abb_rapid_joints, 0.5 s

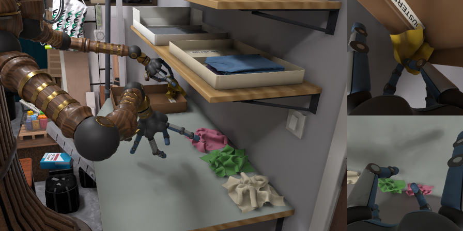R joints 55 72 -107 129 41 -79 15, 612 -149 893, 43 7 -90, 36 90 25, 54, tips 0 -37 179, 145 0 158, 0 37 179, -146 0 157. L joints 84 71 -98 90 54 -33 21, 798 639 931, 78 3 -62, -62 -2 -78, 0, tips 0 7 179, 128 0 172, 3 -11 180, -121 0 176. Torso joints 350. Camera 379 -1275 1552, 21 89 -41, 98 -22 3
T_ROB_R: MoveAbsJ [54.9,72.0,-107.4,128.5,40.7,-78.6,14.5], vmax, fine, tool0;
T_ROB_R: g_MoveTo 54.4;
T_ROB_R: Set_thumb [0.0,-37.2,178.5];
T_ROB_R: Set_index [145.1,-0.2,158.5];
T_ROB_R: Set_middle [-0.3,36.7,178.8];
T_ROB_R: Set_ring [-145.6,0.0,157.2];
T_ROB_L: MoveAbsJ [84.1,70.8,-97.8,90.4,54.4,-32.7,20.6], vmax, fine, tool0;
T_ROB_L: g_MoveTo 0.0;
T_ROB_L: Set_thumb [0.0,7.5,179.3];
T_ROB_L: Set_index [127.9,0.1,171.8];
T_ROB_L: Set_middle [2.8,-11.5,179.8];
T_ROB_L: Set_ring [-120.5,0.0,175.6];
Set_torso [350.5];

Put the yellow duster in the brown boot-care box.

T_ROB_R: MoveAbsJ [54.9,72.0,-107.5,128.4,40.6,-78.5,14.5], vmax, fine, tool0;
T_ROB_R: Set_thumb [0.0,-37.1,178.5];
T_ROB_R: Set_index [146.3,-0.2,157.6];
T_ROB_R: Set_middle [-0.3,36.6,178.8];
T_ROB_R: Set_ring [-145.6,0.0,157.1];
T_ROB_L: MoveAbsJ [85.9,75.3,-101.4,93.8,61.6,-40.1,19.3], vmax, fine, tool0;
T_ROB_L: Set_thumb [0.0,-22.2,157.5];
T_ROB_L: Set_index [127.7,0.1,171.9];
T_ROB_L: Set_middle [0.0,31.8,144.3];
T_ROB_L: Set_ring [-120.4,0.0,175.7];
Set_torso [351.6];
